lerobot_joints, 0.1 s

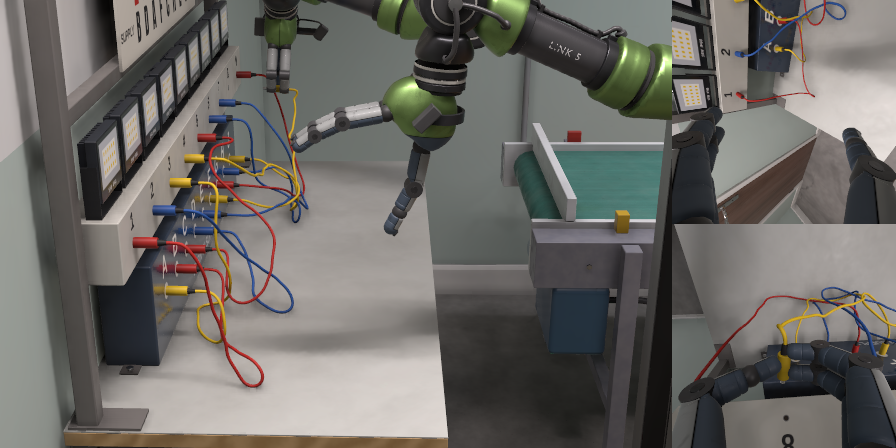R joints 19 15 90 -32 -86 -116, 551 -434 191, 7 6 -100, -8 100 6, 4, tips 0 -11 127, 12 11 130, -12 10 129. L joints 6 -26 140 0 -109 0, 390 251 260, 71 7 -70, -70 -7 -71, 126, tips 0 75 145, 12 -74 147, -12 -74 147. Torso joints 733. Base. Camera 336 1356 645, 6 -93 -37, -100 -6 -2
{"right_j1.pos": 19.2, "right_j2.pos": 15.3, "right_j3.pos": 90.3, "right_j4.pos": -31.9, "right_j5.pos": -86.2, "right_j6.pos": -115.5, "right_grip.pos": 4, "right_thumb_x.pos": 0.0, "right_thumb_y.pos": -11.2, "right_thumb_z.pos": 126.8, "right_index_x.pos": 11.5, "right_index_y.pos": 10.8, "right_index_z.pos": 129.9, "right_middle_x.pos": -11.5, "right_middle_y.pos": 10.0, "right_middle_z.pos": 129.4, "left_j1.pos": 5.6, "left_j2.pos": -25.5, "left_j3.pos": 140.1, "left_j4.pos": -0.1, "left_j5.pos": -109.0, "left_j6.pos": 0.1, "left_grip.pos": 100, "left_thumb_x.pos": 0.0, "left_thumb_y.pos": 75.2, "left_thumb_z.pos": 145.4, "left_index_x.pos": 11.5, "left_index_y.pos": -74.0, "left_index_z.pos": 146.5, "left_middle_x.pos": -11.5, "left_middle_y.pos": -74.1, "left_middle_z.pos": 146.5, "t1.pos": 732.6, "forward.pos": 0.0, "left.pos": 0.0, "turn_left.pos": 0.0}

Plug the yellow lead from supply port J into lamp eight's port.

{"right_j1.pos": 17.8, "right_j2.pos": 21.3, "right_j3.pos": 81.8, "right_j4.pos": -31.9, "right_j5.pos": -84.3, "right_j6.pos": -113.7, "right_grip.pos": 0, "right_thumb_x.pos": 0.0, "right_thumb_y.pos": 1.3, "right_thumb_z.pos": 119.1, "right_index_x.pos": 11.5, "right_index_y.pos": -0.7, "right_index_z.pos": 123.4, "right_middle_x.pos": -11.5, "right_middle_y.pos": -0.6, "right_middle_z.pos": 123.0, "left_j1.pos": 5.6, "left_j2.pos": -25.6, "left_j3.pos": 140.2, "left_j4.pos": -0.1, "left_j5.pos": -109.1, "left_j6.pos": 0.1, "left_grip.pos": 100, "left_thumb_x.pos": 0.0, "left_thumb_y.pos": 75.2, "left_thumb_z.pos": 145.4, "left_index_x.pos": 11.5, "left_index_y.pos": -74.1, "left_index_z.pos": 146.5, "left_middle_x.pos": -11.5, "left_middle_y.pos": -74.1, "left_middle_z.pos": 146.5, "t1.pos": 732.6, "forward.pos": 0.2, "left.pos": 0.0, "turn_left.pos": 0.0}
